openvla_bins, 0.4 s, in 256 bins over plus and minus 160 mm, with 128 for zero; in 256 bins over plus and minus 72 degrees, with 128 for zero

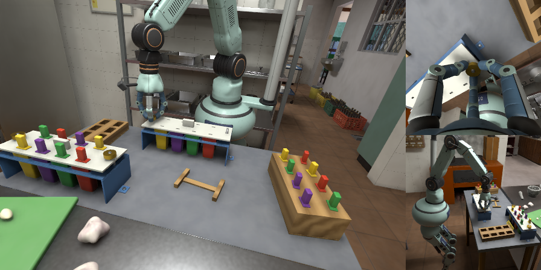R -182 -67 697, -8 89 45, -14 -46 88, 23, tips 0 -19 146, 16 9 146, -17 10 146. Base. Camera 383, 8 -89 -45

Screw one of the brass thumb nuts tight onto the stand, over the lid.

128 128 128 123 183 156 45 128 116 133 144 135 136 115 137 134 128 128 128
